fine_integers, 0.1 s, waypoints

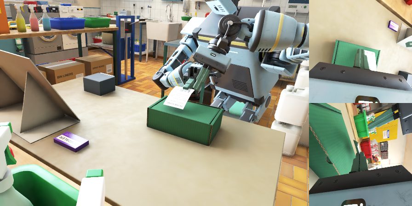R 569 110 139, 93 35 -14, 13 4 99, 0. L 627 201 185, 52 -6 -85, 33 -91 27, 0. Base. Camera 1197 620 415, -62 -68 -39, -75 66 5
56944,10954,13899,11084,15826,13918,14,62661,20104,18547,28030,5857,7701,0,0,0,0

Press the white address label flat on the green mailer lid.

56916,10841,13935,11081,15844,13929,0,62556,20196,18583,27992,5806,7731,0,0,8,-2
